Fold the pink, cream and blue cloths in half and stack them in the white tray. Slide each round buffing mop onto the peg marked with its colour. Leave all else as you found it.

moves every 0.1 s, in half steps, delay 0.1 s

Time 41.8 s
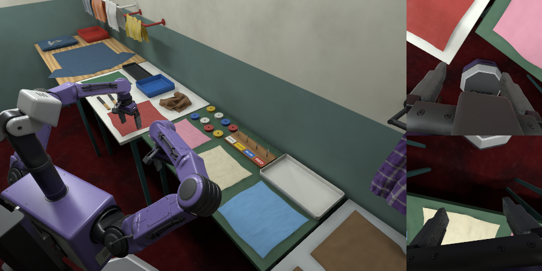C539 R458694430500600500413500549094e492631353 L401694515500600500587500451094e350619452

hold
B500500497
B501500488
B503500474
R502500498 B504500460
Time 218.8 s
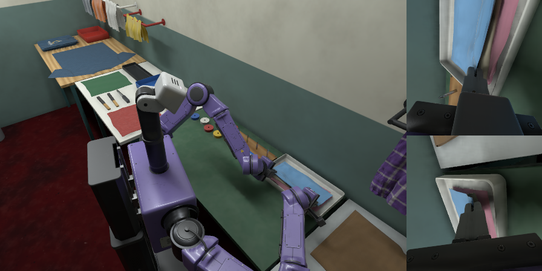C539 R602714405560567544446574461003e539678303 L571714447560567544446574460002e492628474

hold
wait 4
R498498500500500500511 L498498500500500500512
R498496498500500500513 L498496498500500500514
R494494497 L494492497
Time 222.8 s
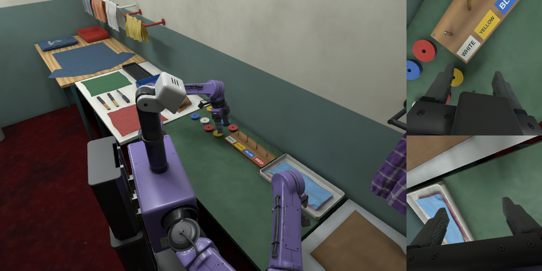C539 R570695382528594520415534459093e530668294 L519697507520598493459502409068e429660534

L475524563
L480526555
L483528546
L488530534
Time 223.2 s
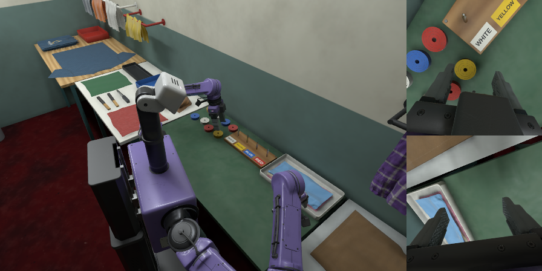C539 R570695382528594520415534459093e530668294 L515701518519598491459500409068e424668534

L491530525
L494528517
L495524511
L497518506
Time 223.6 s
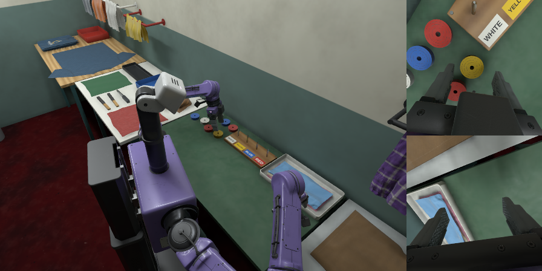C539 R570695382528594520415534459093e530668294 L513705522519598492459500409068e422672534

L498512502
hold
hold
hold
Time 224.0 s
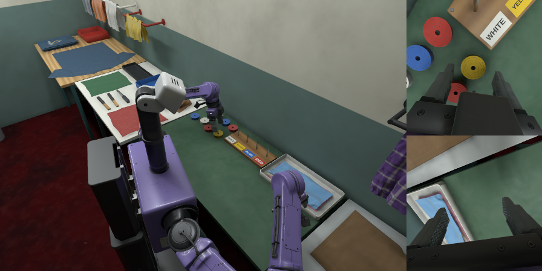C539 R570695382528594520415534459093e530668294 L513707523519598492459500409068e422674534

hold
L500504500
L500510500
L500522500
L500532500
L500540500
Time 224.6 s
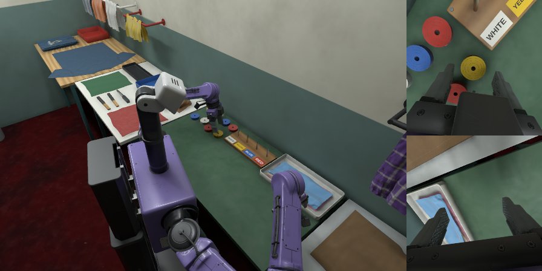C539 R570695382528594520415534459093e530668294 L513708523519598492459500409068e421674534

L500544502
L500544500
L500542500
L500536500
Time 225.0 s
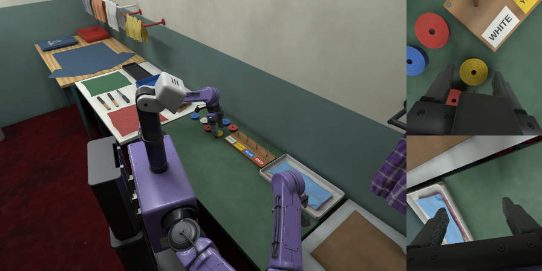C539 R570695382528594520415534459093e530668294 L513714523519598492459500409068e421676534

L500526500
hold
L500506500
hold
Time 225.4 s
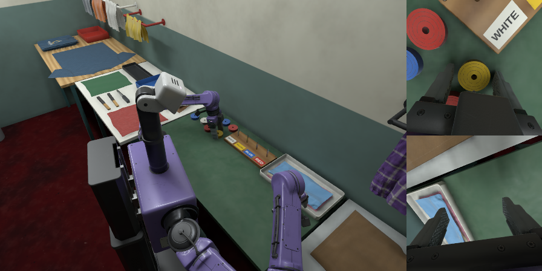C539 R570695382528594520415534459093e530668294 L513719523519598492459500409068e420678534

L500502500500500500478
hold
hold
hold
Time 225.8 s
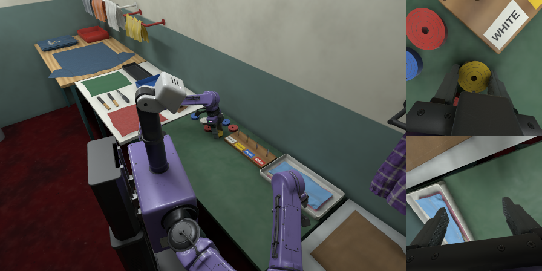C539 R570695382528594520415534459093e530668294 L513720523519598492459500409048e420678534

hold
L500498500500500500497
hold
hold
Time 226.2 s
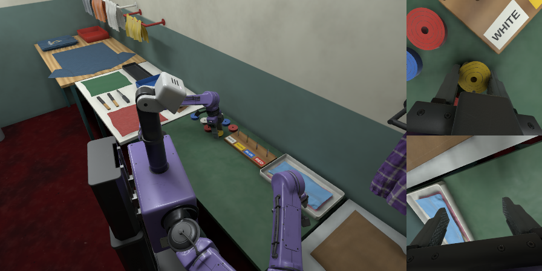C539 R570695382528594520415534459093e530668294 L513720523519598492459500409049e420678534

hold
L500500500500500500510
L500500500500500500503
hold
hold
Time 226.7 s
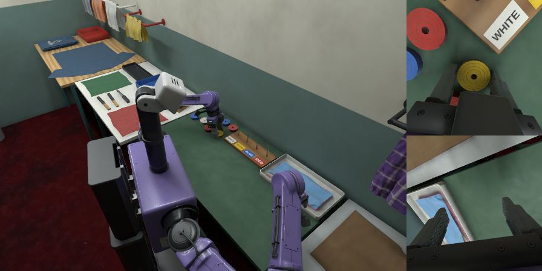C539 R570695382528594520415534459093e530668294 L513720523519598492459500409053e420678534

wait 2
L500496500
L500490500
L500478500
L502466498
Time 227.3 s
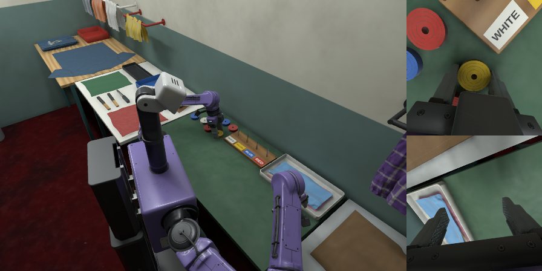C539 R570695382528594520415534459093e530668294 L513719523519598492459500409053e420678534

L506452495
L511440493
L521430488
L530424482
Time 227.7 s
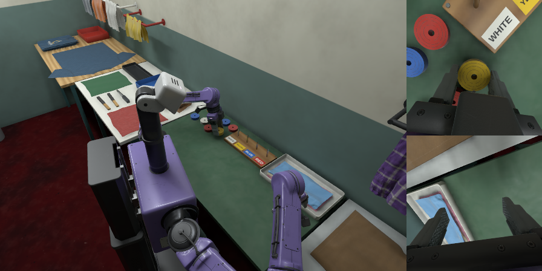C539 R570695382528594520415534459093e530668294 L514714523519598492459500409053e421675534

L543426475
L555432468
L566446460
L573458455
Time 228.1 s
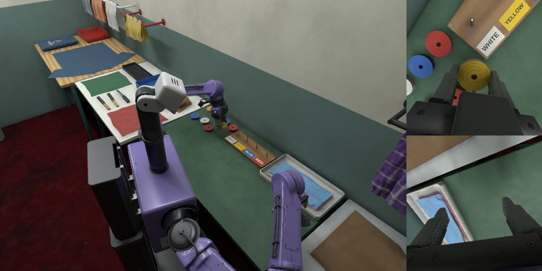C539 R570695382528594520415534459093e530668294 L519702519519598492459500409053e427664534

L577472453
L581482453
L583494452
L583504452
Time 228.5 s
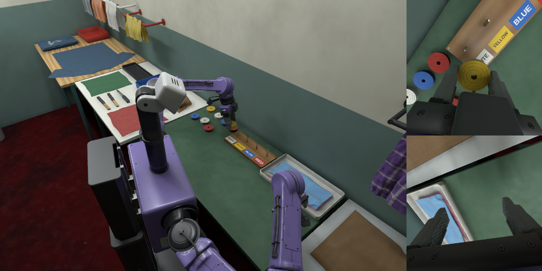C539 R570695382528594520415534459093e530668294 L531697513518598492459500409053e438651532

L577512455e576472479
L568518458
L556520465
L545520475
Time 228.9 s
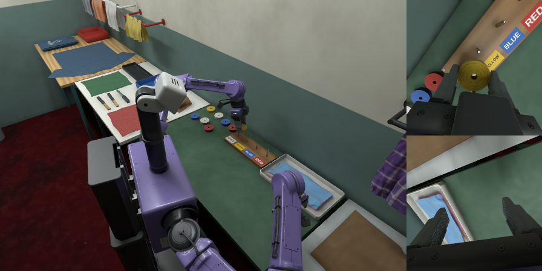C539 R570696381528594520415534459093e530668294 L543697506518598492459500409053e451645528

L532518482
L521514488
hold
hold
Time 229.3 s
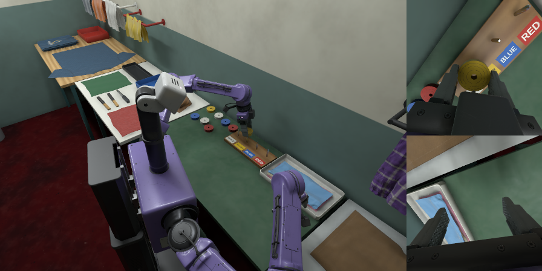C539 R570695382528594520415534459093e530668294 L549700502518598492459500409053e457644526

hold
hold
L500504500
L502506500
L502510500
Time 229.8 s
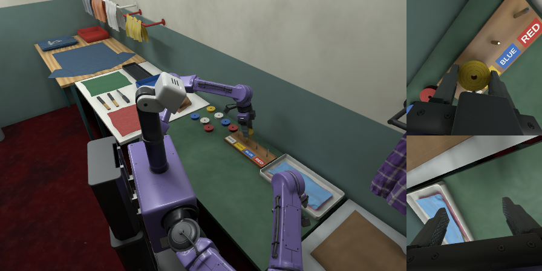C539 R570695382528594520415534459093e530668294 L549701502519598492459500409053e457644526

L502512502
L502514502
L500514500
L500516500
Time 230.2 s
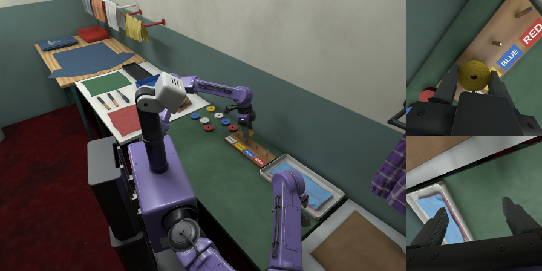C539 R570695382528594520415534459093e530668294 L550703502519598492459500409053e458645526

L500516500
L500520500
L500524500
L500528500
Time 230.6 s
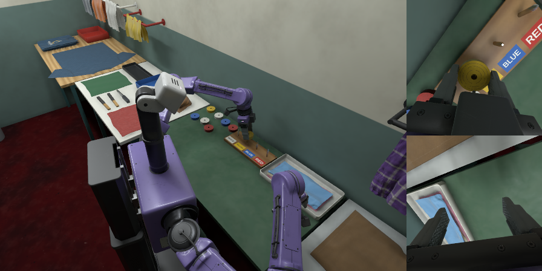C539 R570695382528594520415534459093e530668294 L550705502519598492459500409053e458645527

L500528500
L500528500
L500528500
L500528498
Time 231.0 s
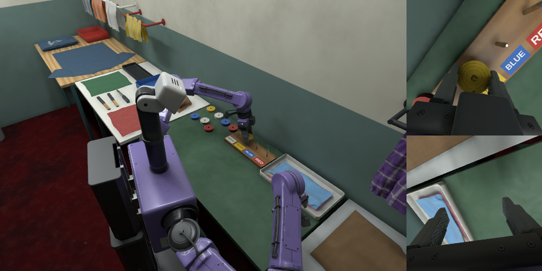C539 R570695382528594520415534459093e530668294 L550710502519598492459500409052e459646527

L500528500
L500524500
L500520500
hold
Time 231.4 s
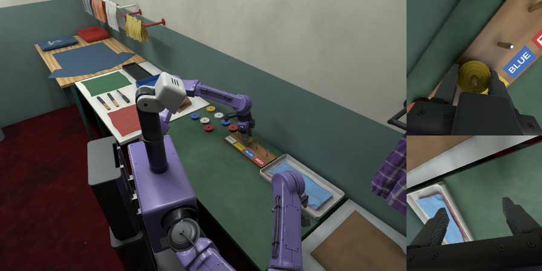C539 R570695382528594520415534459093e530668294 L550714502519598492459500409052e459648527

hold
hold
hold
L500500500500500500514
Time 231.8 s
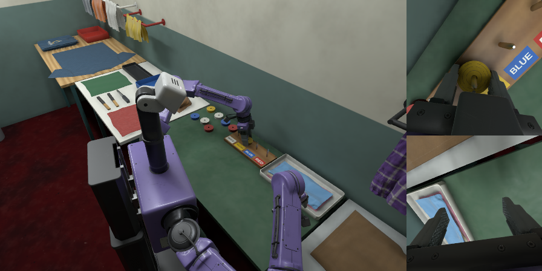C539 R570695382528594520415534459093e530668294 L550715502519598492459500409052e459648528

hold
hold
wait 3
L500494500
L500486500
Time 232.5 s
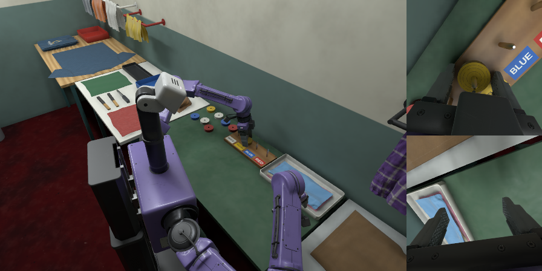C539 R570695382528594520415534459093e530668294 L550715502519598492459500409066e459648528

L500472500e494498501
L498460500
L494444505
L485432510
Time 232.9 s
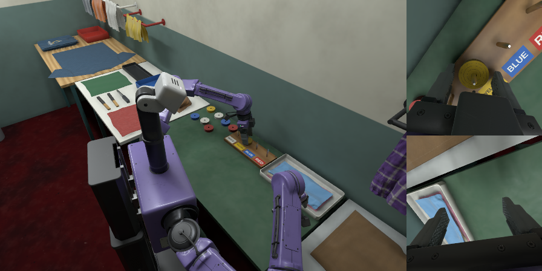C539 R570696382528594520415534459093e530668294 L550711502519598492459500409066e459648527

L466428524500502500500
L444432539500504500500
L424446553500510500500
L412460562500514500500
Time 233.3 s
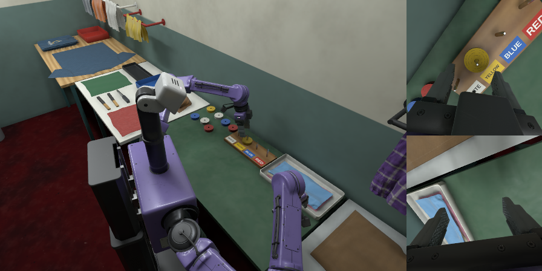C539 R570696381528594520415534459093e530668294 L545701505519598492458500409066e454646528

L405474567500518500500e407552529
L401486570500520500500e406566527
L399496570500520502500e410580524
L399504572500520502500e415584518
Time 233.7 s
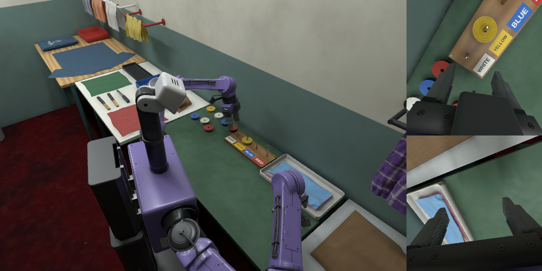C539 R570695382528594520415534459093e530668294 L531696515519598490451501413066e439652532

L399512572500520502500
L401522570500520502500
L405532567500518502500
L412542560500516502500
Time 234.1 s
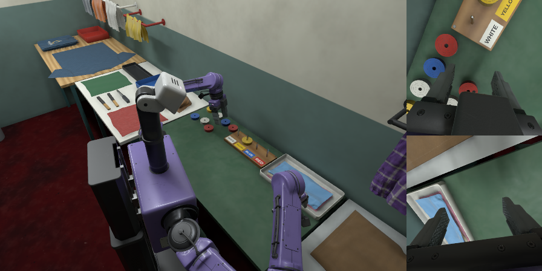C539 R570695382528594520415534459093e530668294 L515698526518598488442500419066e426665534

L424550555
L435558546
L452564534e464562484
L466568524e466548484
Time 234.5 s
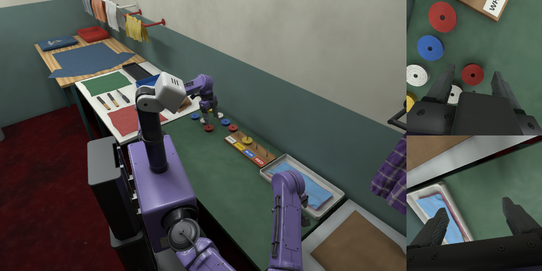C539 R570695382528594520415534459093e530668294 L505704534517598487438500422066e418681533

L481564514e474534487
L491558507e483528490
L496548502
L498540500
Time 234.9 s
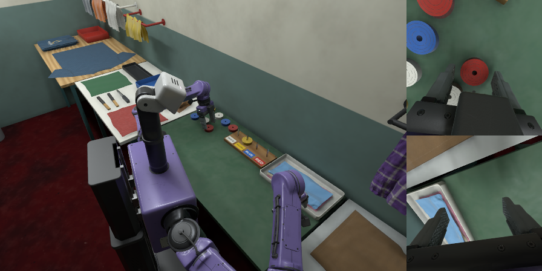C539 R570695382528594520415534459093e530668294 L501714537517598487437500422066e413687531

L500530500
L500520500
hold
hold
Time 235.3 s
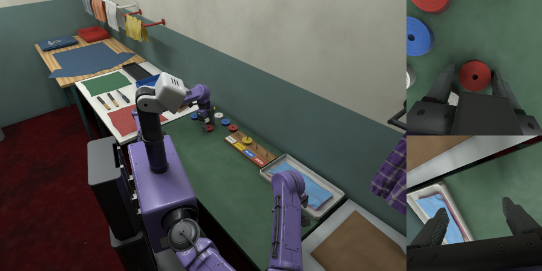C539 R570695382528594520415534459093e530668294 L501719537516598487437500422066e412689530

hold
L500500500500500500486
hold
hold
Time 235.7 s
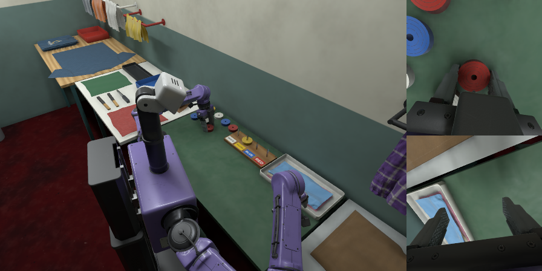C539 R570695382528594520415534459093e530668294 L501720537516598487437500422052e412690530

L500500500500500500497
hold
hold
hold
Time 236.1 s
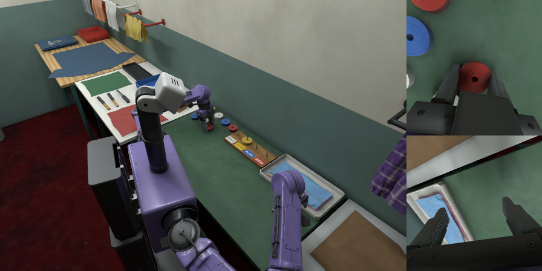C539 R570695382528594520415534459093e530668294 L501720537516598487437500422050e412690530

hold
L500500500500500500503
hold
hold
hold
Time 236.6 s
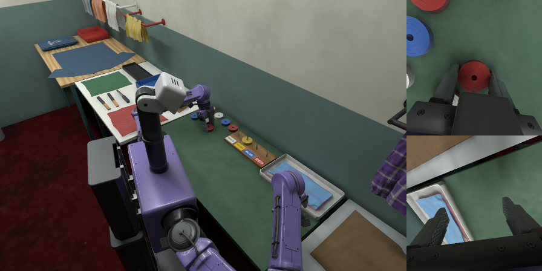C539 R570695382528594520415534459093e530668294 L501720537516598487437500422053e412690530

hold
hold
L500494500
L500488498
L500474498
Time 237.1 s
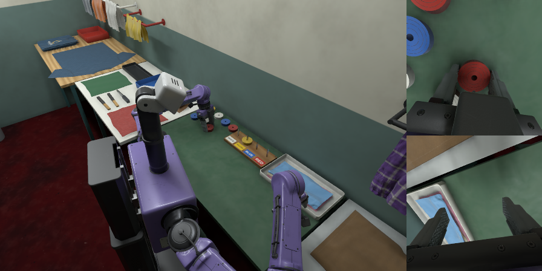C539 R570695382528594520415534459093e530668294 L501719537516598487437500422053e412689530

L500462498
L506446495
L513436488
L531430472
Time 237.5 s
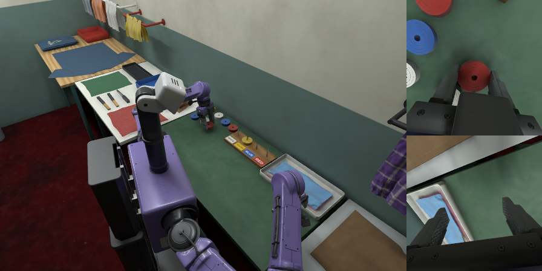C539 R570695382528594520415534459093e530668294 L501714536516598487437500422053e413688531

L549432456
L567440438500496500500
L580450426498492502500
L589460419498486502500
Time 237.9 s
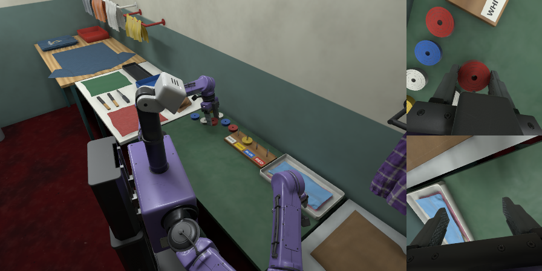C539 R570695382528594520415534459093e530668294 L508703530516598487438500422053e419678534

L593470415498484502500
L595476413498482500500
L596482411498484500500
L596486411498484500500
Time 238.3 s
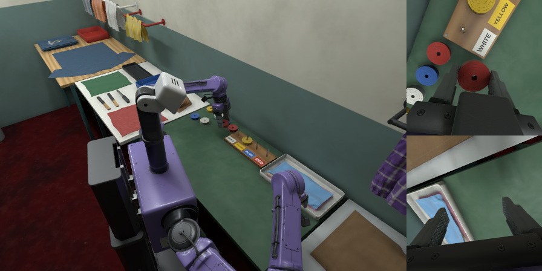C539 R570695382528594520415534459093e530668294 L522699517515598488445499417053e430662535

L598490410496484500500
L598494410496482500500
L599496412496482500500
L599498412498482500500
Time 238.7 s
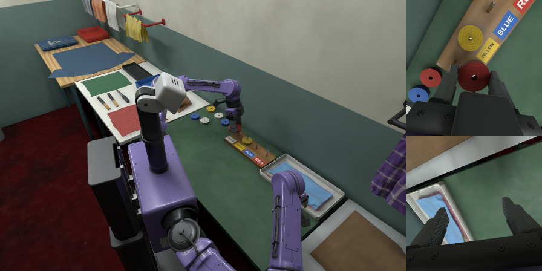C539 R570695382528594520415534459093e530668294 L537697504515598488452497412053e445649531

L599500412498484500500e607458452
L597504412e605470448
L593506415e599480448
L586510422e591488447
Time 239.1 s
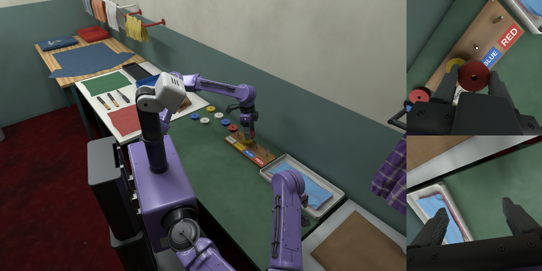C539 R570695381528594520415534459093e530668294 L552697491515598489459496409053e461641523

L576510429e581494451
L568510440
L559512449
L548512458
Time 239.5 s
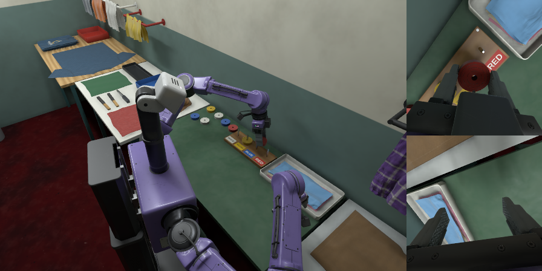C539 R570696381528594520415534459093e530668294 L563698480515598489459496409053e475640516

L538512465
L527510475
L518508484
hold
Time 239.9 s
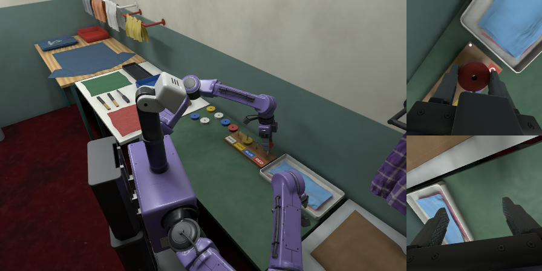C539 R570696381528594520415534459093e530668294 L569700475516598488459496409053e481640510

L504504498
hold
hold
L500500500
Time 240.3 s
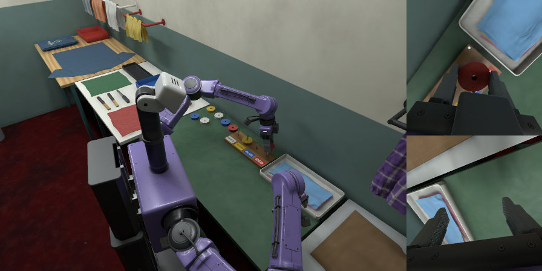C539 R570695382528594520415534459093e530668294 L570701474516598488459496409053e483640510

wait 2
L500502500
L498506500
L498510500
L498512500
L498512500
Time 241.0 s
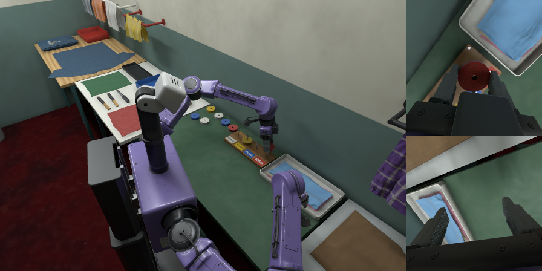C539 R570695381528594520415534459093e530668294 L570702474516598488459496409053e483640510

L500514500
L500516500
L500518500
L500522500
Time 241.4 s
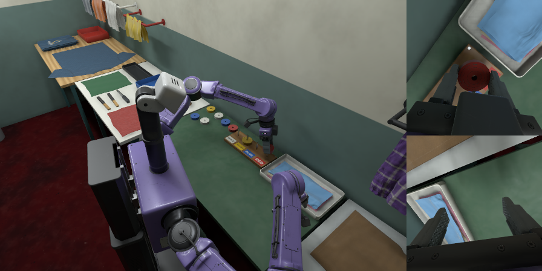C539 R570695382528594520415534459093e530668294 L570704474516598488459496409053e483641510

L500524500
L498526500
L500526500
L500526500
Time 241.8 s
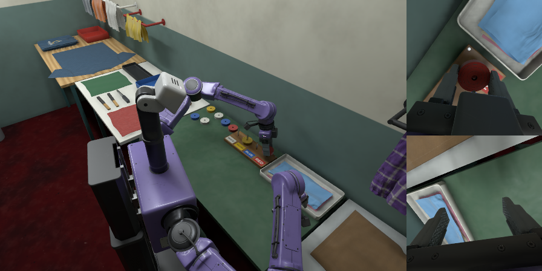C539 R570695382528594520415534459093e530668294 L570707474516598488459496409053e483642510

L500526502e505516507
L500526500
L500526500
L500522500
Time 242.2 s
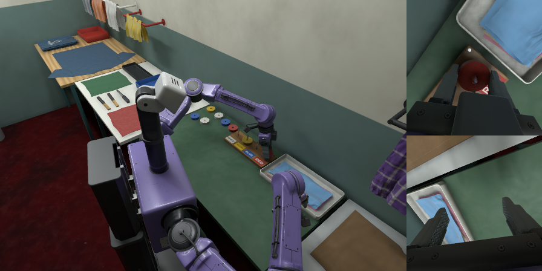C539 R570695382528594520415534459093e530668294 L570712474516598488459496409053e484644511

L498518500
hold
L500506500
L500502500
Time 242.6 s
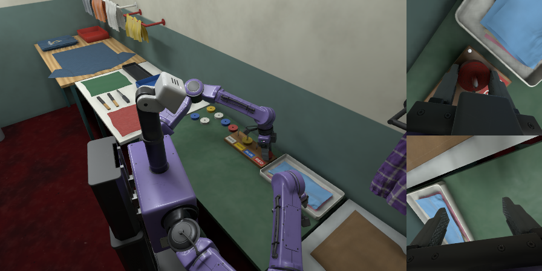C539 R570696382528594520415534459093e530668294 L570714474516598488459496409053e484645512

hold
hold
L500500500500500500513
hold
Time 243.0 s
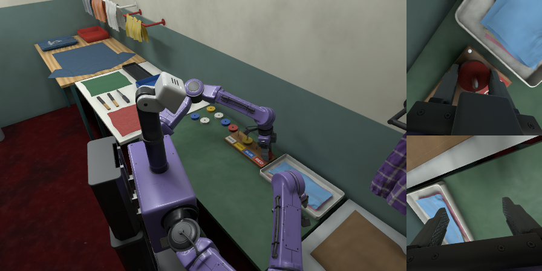C539 R570696381528594520415534459093e530668294 L570715474516598488459496409053e484645512

hold
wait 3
L500492500
L500484500
L500470500
